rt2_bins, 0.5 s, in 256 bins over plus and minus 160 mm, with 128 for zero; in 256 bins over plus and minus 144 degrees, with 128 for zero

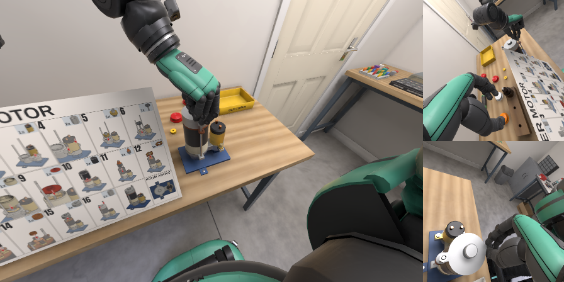R 380 -120 214, 0 1 -100, -63 -78 -1, 0, tips 14 38 124, 24 54 125, 6 53 125, -10 43 56, -22 42 51. L 495 212 338, 1 0 -100, -18 98 0, 41, tips 15 -19 124, 24 -75 126, 6 -75 126, -10 -40 66, -21 -39 59. Base. Camera 137 -33 421, 60 -30 -75, -39 -92 5

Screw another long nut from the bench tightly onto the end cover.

0 127 128 129 128 128 140 241 126 120 130 130 135 130 128 132 128 128 128 128 128 128 128 128 128 128 128 128 128 146 128 128 128 128 128 128 128 128 128 128 128 128 128 128 128 128 128 128
